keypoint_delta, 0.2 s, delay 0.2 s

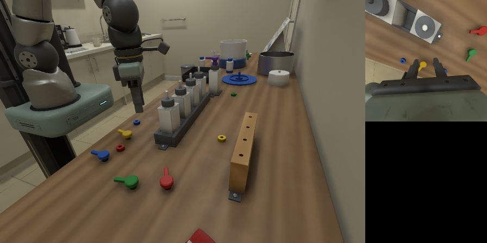R -135 211 487, 1 100 0, 12 0 -99, 38. Base. Camera 330, -3 49 87, 100 7 0

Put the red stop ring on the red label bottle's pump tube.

R437571457472499490526499511 B500500500
